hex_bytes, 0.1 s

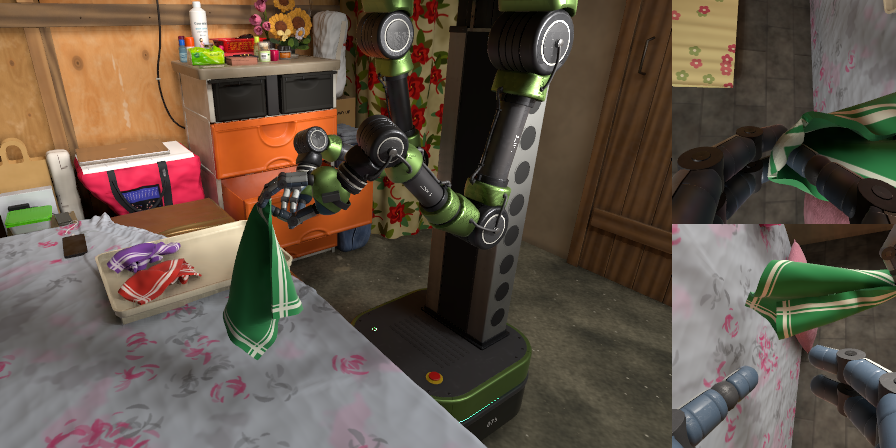R -113 450 1044, -22 31 -92, -8 -95 -30, 36, tips 0 -27 145, 12 26 147, -12 26 147. L -127 312 781, -98 18 -7, 18 98 1, 0, tips 0 8 143, 12 -5 146, -12 -4 146. Base. Camera 1192, 0 41 91, 100 0 0

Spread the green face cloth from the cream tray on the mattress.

800800800800800800B7B800800800800800800800800800800800800800800800FFE800800800800800800800800800800800800
